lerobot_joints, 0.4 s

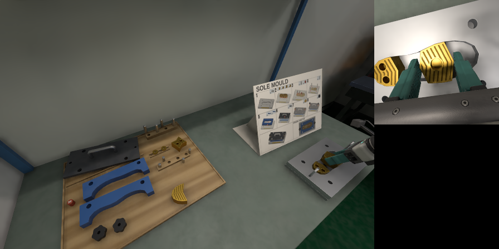R joints 119 102 -127 104 104 -31 160, 461 -527 50, 37 -4 -93, -14 -99 -2, 53. Torso joints 462. Base. Head -35 42. Camera 511 147 540, 61 -42 -67, -57 -82 0
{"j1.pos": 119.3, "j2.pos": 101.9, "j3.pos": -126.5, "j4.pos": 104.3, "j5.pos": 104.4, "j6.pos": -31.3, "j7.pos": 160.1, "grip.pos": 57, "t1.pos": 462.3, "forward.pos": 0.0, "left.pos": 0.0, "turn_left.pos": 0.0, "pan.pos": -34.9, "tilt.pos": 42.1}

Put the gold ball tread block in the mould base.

{"j1.pos": 119.1, "j2.pos": 101.4, "j3.pos": -127.0, "j4.pos": 104.0, "j5.pos": 103.9, "j6.pos": -31.2, "j7.pos": 160.2, "grip.pos": 46, "t1.pos": 462.3, "forward.pos": 0.0, "left.pos": 0.0, "turn_left.pos": 0.0, "pan.pos": -34.8, "tilt.pos": 42.1}
